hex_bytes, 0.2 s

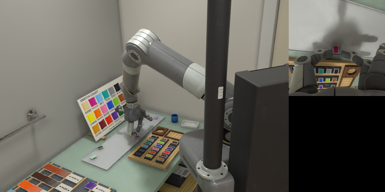R -90 810 1307, 4 99 10, 41 -11 91, 20, tips 0 -23 158, 30 125 157, 0 21 161, -30 124 157. Base. Camera 843, -3 41 91, 100 6 0

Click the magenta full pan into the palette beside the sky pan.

8047F8874800800800DEB800800800800800800800800800800800800800800800
